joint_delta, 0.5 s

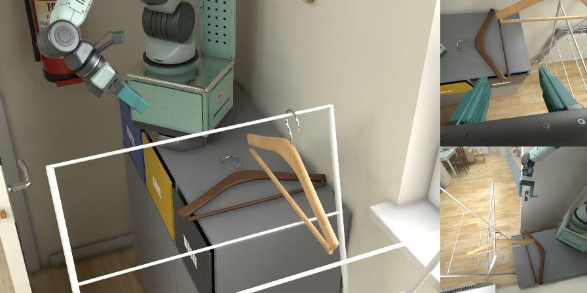R joints 3 28 3 99 37 80 26, 413 102 1260, -33 61 -72, 71 66 24, 71. Camera 1484 772 1974, -76 -33 -56, -40 92 -1

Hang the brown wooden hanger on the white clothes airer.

R470608544590516464423500
